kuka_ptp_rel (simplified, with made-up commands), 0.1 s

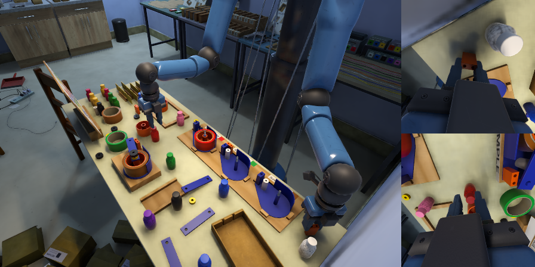R joints -6 14 90 0 -104 -83, 516 -165 109, -1 0 -100, 100 0 -1, 28. L joints 44 4 89 0 -93 11, 354 478 31, 0 0 -100, 82 -58 0, 27. Torso joints 780. Base. Camera 829 532 694, -47 -59 -66, -78 62 0

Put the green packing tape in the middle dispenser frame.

R: PTP_REL {A1 2.06, A2 2.72, A3 -4.23, A4 0.00, A5 1.52, A6 -2.06}
L: GRIP(0.7)
